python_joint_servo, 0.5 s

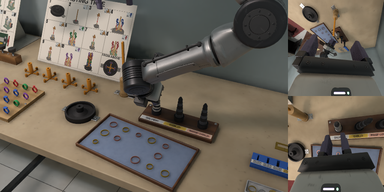R joints -9 39 -88 100 -51 -70 -68, 85 -182 110, 63 -2 -78, -3 -100 0, 26. L joints 23 20 -62 118 46 -102 117, 279 13 319, -20 -18 -96, 67 -74 0, 94. Torso joints 728. Base. Camera -669 -430 670, 77 27 -57, 34 -94 0
right.servo_j([-0.157, 0.687, -1.532, 1.747, -0.883, -1.221, -1.180])
right.gripper.move(0.026)
left.servo_j([0.400, 0.357, -1.089, 2.059, 0.804, -1.773, 2.040])
left.gripper.move(0.094)
torso.move(0.728)
base.move(0.000, 0.000, 0.000)

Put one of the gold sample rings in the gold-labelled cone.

right.servo_j([-0.225, 0.428, -1.578, 1.473, -0.938, -1.263, -1.127])
right.gripper.move(0.036)
left.servo_j([0.401, 0.358, -1.089, 2.061, 0.804, -1.774, 2.041])
